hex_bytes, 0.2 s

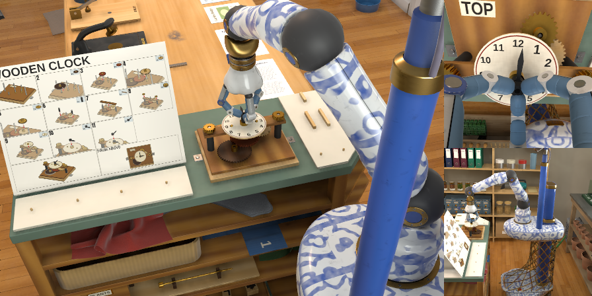R 20 773 1008, 1 100 0, 97 -1 -23, 9, tips 0 -13 132, 10 7 132, -10 6 132. Base. Camera 1788, -3 65 76, 100 5 0

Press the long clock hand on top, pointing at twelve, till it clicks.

7FE7FC8058008007D5E14800800800800800800800800800800800800
